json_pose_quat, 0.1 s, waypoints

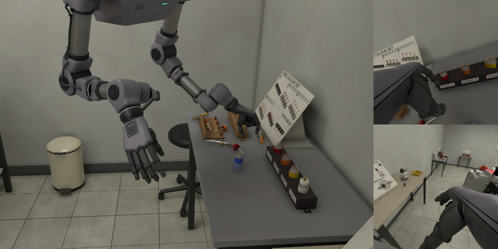R 387 -300 316, 36 30 -88, 65 -76 0, 96, tips 15 -12 123, 26 105 124, 5 106 125, -16 106 122, -40 102 103. L 300 355 141, 25 -2 -97, -48 -87 -10, 28, tips 15 -16 124, 23 -76 126, 5 -43 74, -11 -40 66, -27 -38 59. Base. Camera 983 -921 826, -57 71 -42, 77 63 1
{"right": {"position": [0.387, -0.300, 0.316], "rotation": [0.084, -0.911, -0.334, -0.227], "gripper": 0.096, "thumb": [0.015, -0.012, 0.123], "index": [0.026, 0.105, 0.124], "middle": [0.005, 0.106, 0.125], "ring": [-0.016, 0.106, 0.122], "little": [-0.040, 0.102, 0.103]}, "left": {"position": [0.300, 0.355, 0.141], "rotation": [0.020, -0.960, 0.250, -0.125], "gripper": 0.028, "thumb": [0.015, -0.016, 0.124], "index": [0.023, -0.076, 0.126], "middle": [0.005, -0.043, 0.074], "ring": [-0.011, -0.040, 0.066], "little": [-0.027, -0.038, 0.059]}, "base": [0.000, 0.000, 0.000]}

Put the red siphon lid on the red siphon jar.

{"right": {"position": [0.389, -0.301, 0.317], "rotation": [0.083, -0.911, -0.334, -0.228]}, "left": {"position": [0.302, 0.354, 0.142], "rotation": [0.020, -0.960, 0.252, -0.123], "gripper": 0.029}, "base": [-0.083, 0.051, 0.000]}
